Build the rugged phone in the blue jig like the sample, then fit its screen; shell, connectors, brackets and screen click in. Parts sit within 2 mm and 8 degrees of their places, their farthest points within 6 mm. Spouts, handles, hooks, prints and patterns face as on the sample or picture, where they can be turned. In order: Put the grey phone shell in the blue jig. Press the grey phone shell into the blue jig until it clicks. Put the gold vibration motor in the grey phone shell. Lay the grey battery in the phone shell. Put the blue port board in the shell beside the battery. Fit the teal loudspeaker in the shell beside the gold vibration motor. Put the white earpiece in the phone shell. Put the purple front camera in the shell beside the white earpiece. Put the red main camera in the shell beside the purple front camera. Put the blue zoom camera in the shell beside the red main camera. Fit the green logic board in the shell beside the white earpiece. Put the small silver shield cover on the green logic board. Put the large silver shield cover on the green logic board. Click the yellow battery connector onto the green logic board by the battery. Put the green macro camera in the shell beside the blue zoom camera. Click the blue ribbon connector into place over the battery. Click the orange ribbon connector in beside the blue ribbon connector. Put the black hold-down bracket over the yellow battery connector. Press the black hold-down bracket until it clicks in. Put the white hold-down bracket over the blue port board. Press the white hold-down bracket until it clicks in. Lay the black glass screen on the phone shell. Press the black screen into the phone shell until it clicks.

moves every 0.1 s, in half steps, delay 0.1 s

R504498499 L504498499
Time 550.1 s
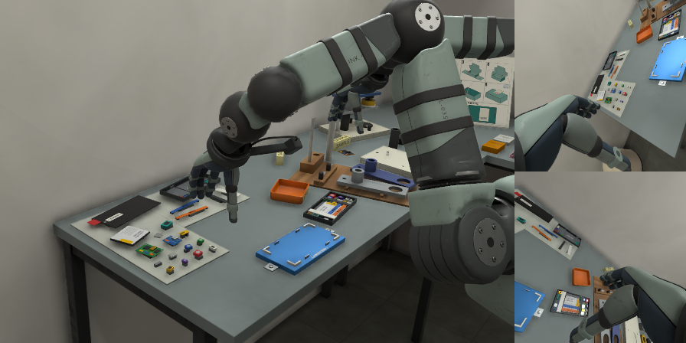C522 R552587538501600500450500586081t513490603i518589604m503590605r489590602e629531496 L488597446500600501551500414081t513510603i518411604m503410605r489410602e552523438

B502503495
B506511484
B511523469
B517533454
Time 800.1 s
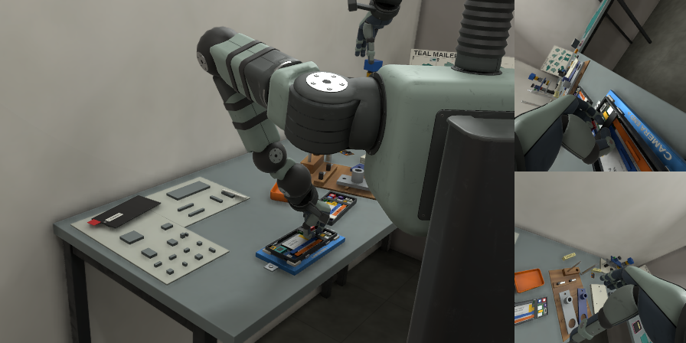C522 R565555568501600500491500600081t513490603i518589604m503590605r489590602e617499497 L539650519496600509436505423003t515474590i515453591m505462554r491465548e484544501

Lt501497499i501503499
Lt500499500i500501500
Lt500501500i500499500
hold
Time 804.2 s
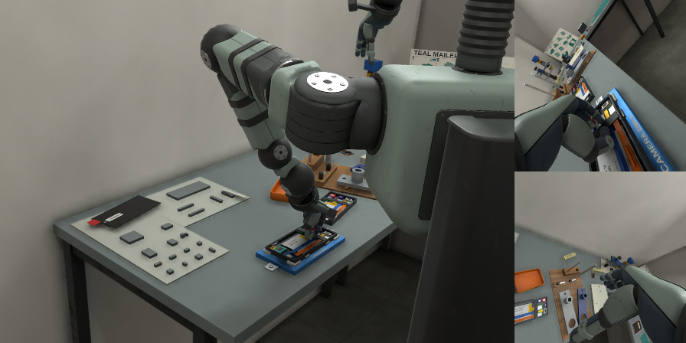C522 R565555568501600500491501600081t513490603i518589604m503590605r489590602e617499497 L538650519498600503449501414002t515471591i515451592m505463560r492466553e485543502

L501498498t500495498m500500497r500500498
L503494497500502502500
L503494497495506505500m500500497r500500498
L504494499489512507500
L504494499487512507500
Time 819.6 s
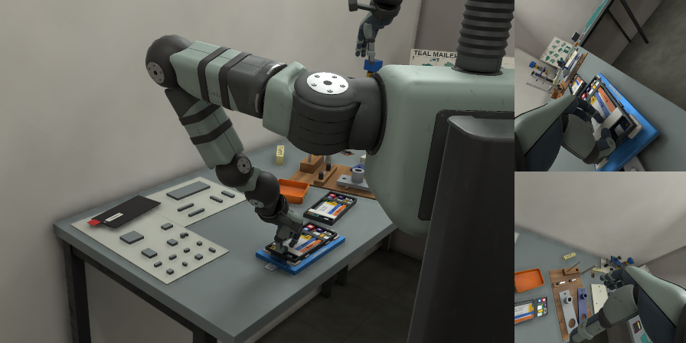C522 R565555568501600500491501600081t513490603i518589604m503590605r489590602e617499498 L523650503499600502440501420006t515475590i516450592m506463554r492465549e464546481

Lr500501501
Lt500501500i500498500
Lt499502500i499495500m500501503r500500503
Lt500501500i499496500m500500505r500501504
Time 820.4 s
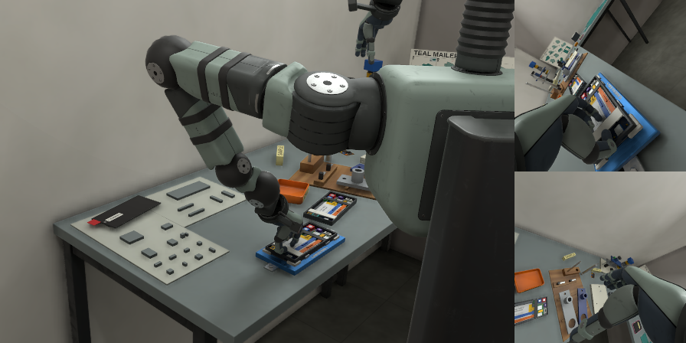C522 R565555568501600500491501600081t513490603i518589604m503590605r489590602e617499497 L522650503499600502440501420010t515477590i515445592m506463560r492467554e464547481

L501492498r500500501
L501490498
L502492500
hold
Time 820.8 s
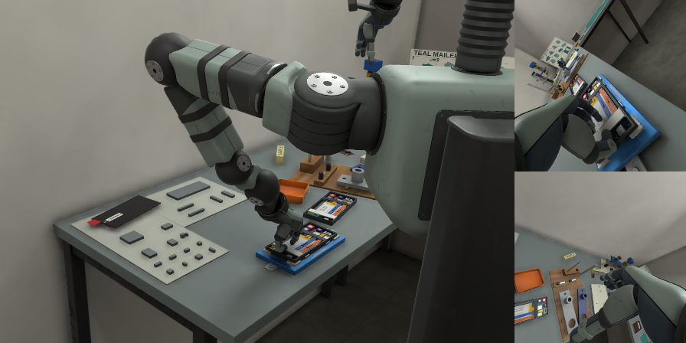C522 R565555568501600500491501600081t513490603i518589604m503590605r489590602e617499497 L522648503499600502440501420010t515477590i515445592m506463562r492467555e464545481

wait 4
L501500498
hold
hold
hold
L502500500502500500500t500497500i501504500
L501502498501500498500t500495500i501505500
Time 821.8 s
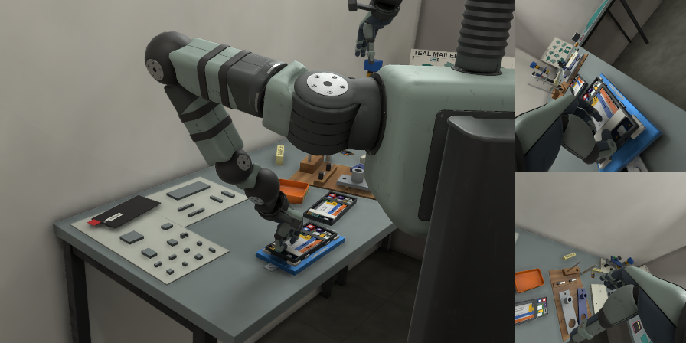C522 R565555568501600500491501600081t513490603i518589604m503590605r489590602e617499497 L522648503499600502440501420010t515477590i515445592m506463562r492467555e464545481

L501502498501500496500i501505500
L501502498i500505500e494508491
L501502498501500498500
L501502498501500498500t500499500
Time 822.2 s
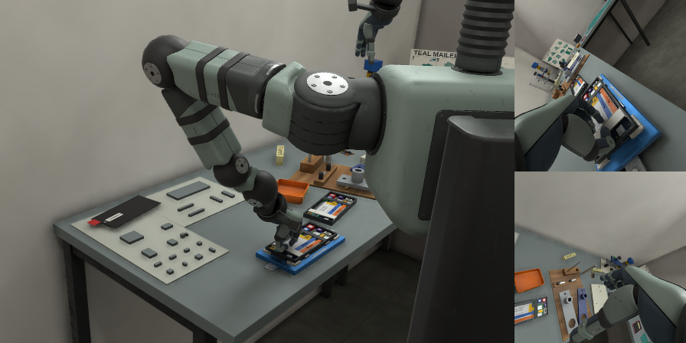C522 R565555568501600500491501600081t513490603i518589604m503590605r489590602e617499497 L522649503502600503440503420002t515472590i516451592m506463562r492467555e463547479

L503504497t500497500
L504508499
L501512498t500499499i500502499
L501516498t500496498i501505498m500500498r500500498
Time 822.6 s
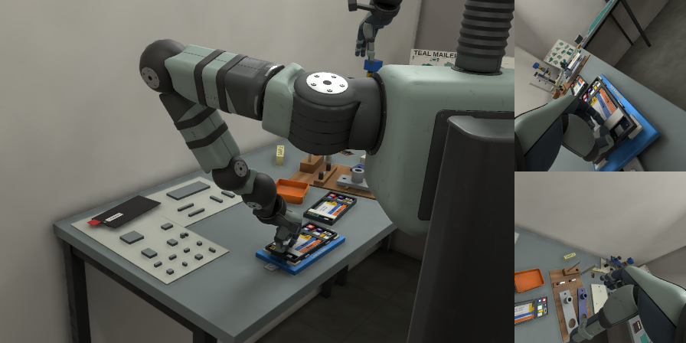C522 R565555568501600500491500600081t513490603i518589604m503590605r489590602e617499497 L523650503503600504441505420000t515470590i516454591m506463562r492467555e462548479

L501518496t501494497i501507497m500500497
L499520494r500500497
Lm500500497
L499518494i500503500r500500498
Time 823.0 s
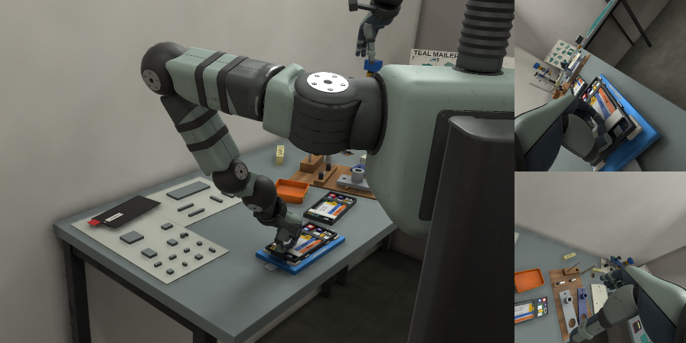C522 R565555567501600500491500600081t513490603i518589604m503590605r489590602e617499498 L523651503503600504441506420000t514467587i517457588m506463559r492467553e462549479

hold
L497518495498502500500m500500497r500500498
hold
Lt501496501r500500498
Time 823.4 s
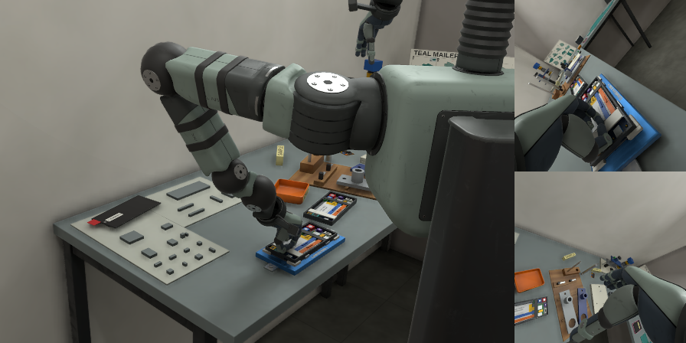C522 R565555567501600500491500600081t513490603i518589604m503590605r489590602e617499498 L523651503504600504440506420000t514467586i517457588m506463556r492467551e462549479

L499516494499500502500t501497501m500500498
L499508494t501499502i500500502m500500501r500499500
L499498494t501503503i499494503m499500503r500500504
L499490496t500506503i498491503m499502505r500500506
L501484496t500507503i499491503m500500507
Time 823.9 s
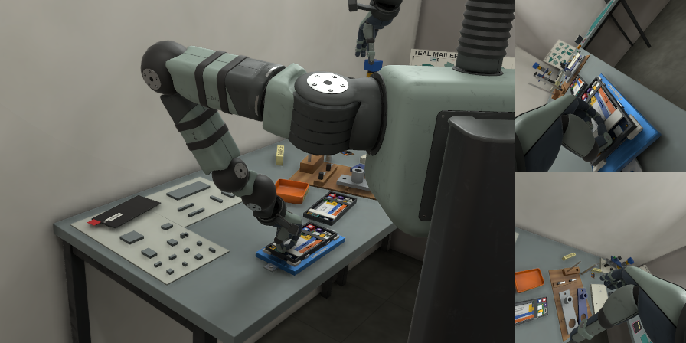C522 R565555568501600499491501600081t513490603i518589604m503590605r489590602e617499498 L523650503503600503440505420000t515467588i516456589m506463556r492466551e462548479

Li499495501
Lt500502501m500499503
L502498500
hold
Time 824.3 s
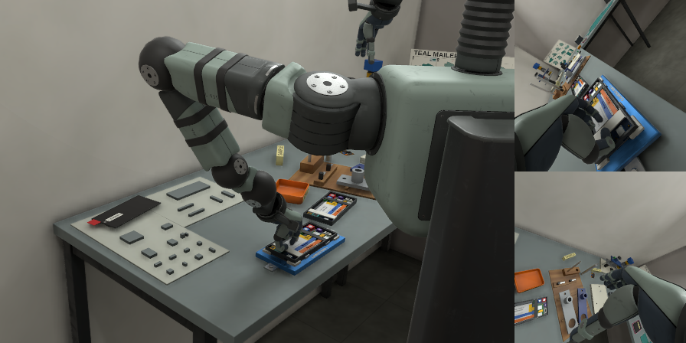C522 R565555568501600500491500600081t513490603i518589604m503590605r489590602e617499497 L523648503503600503440505420006t515474591i515447591m506464562r492466555e462547478

L500496500t500501500i500499500
L492488502500496500500t500505500i500495500
L481482505500490500500t499508500i499492500
L460482514500478500500t499510500i499490500
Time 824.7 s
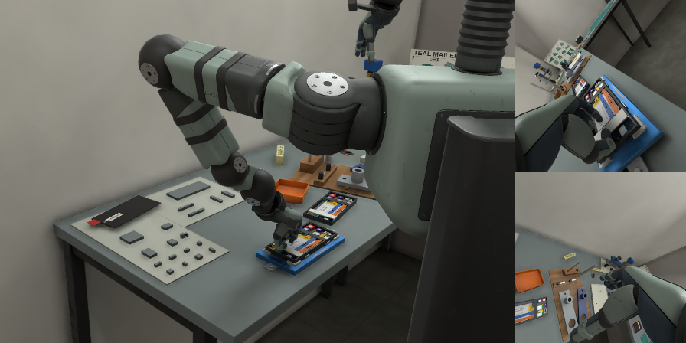C522 R565555568501600499491501600081t513490603i518589604m503590605r489590602e617499497 L522647503503600503441505419008t515475591i515446591m505464562r492466555e462545477

L442486523500468500500t499511501i499490500
L433492527499466502500t499511501i499489501
L431494528499464502500t499511505i499489505
L431492529500464500500t499511509i499489510
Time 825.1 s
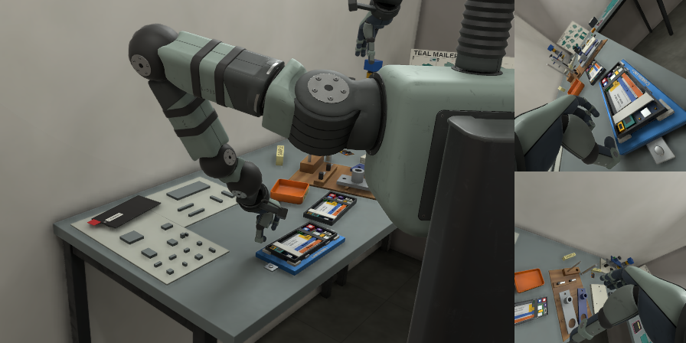C522 R565555568501600500491500600081t513490603i518589604m503590605r489590602e617499497 L510645508502600503459504409028t513488592i513433592m505464562r492466555e459540471

L431492528500464500500t500511511i500490512
L429494528499464502500t500511508i500490508
L431494528499464502500t501509503i500493502
L431494528500464500500t500505500i500495499e501490496
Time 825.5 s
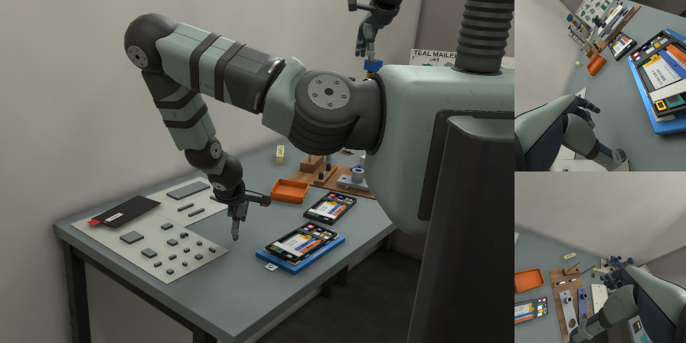C522 R565555568501600500491501600081t513490603i518589604m503590605r489590602e617499498 L494643515501600503486503401051t513503604i513417605m505464562r492466555e459536468

L431496528500464500500t500503499e502494500
L431496528498464500500i500499500e503494503
L431496529498464500500
L431498529500464502500
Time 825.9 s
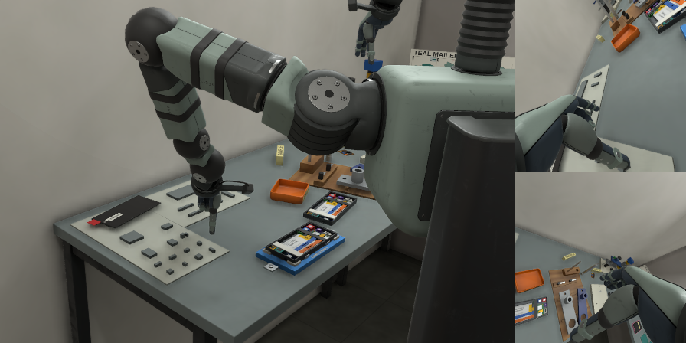C522 R565555568501600500491501600081t513490603i518589604m503590605r489590602e617499498 L478643522500600502514502401058t513509604i512412604m505464562r492466555e459534467

L433498527500464502500
L430500526498464500500
L431500528498464500500
L431500528500464500500
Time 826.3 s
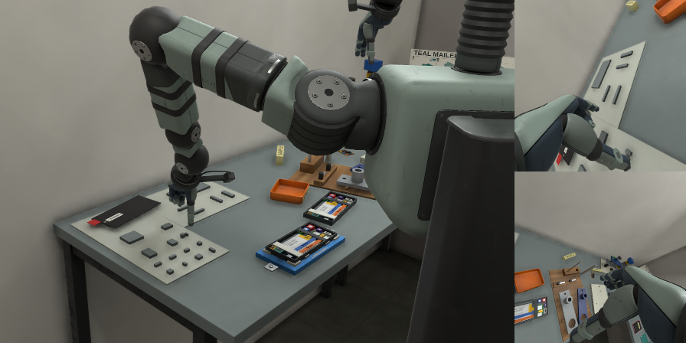C522 R565555568501600500491501600081t513490603i518589604m503590605r489590602e617499497 L462643529499600501540501409059t513509603i512412604m505464562r492466555e461534470

L431500528500464500500
L431502528500464500500
L433502527500464500500
L433502527500464500500
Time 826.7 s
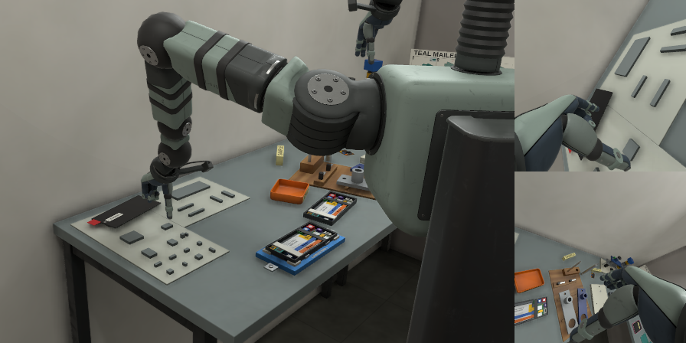C522 R565555568501600500491500600081t513490603i518589604m503590605r489590602e617499497 L445644535499600501564501423059t513509603i512412604m505464562r492466555e463537476

L432502525498464500500
L440504523498468500500
L451506520500474500500
L470510512500484500500
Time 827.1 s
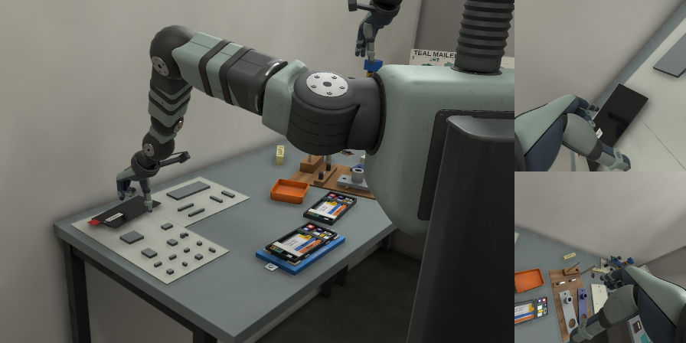C522 R565555568501600500491500600081t513490603i518589604m503590605r489590602e617499497 L430646542500600499582500443059t513509603i512412604m505464562r492466555e466544484

L488514503500494500500
L498508499
L501500498500500502500
hold
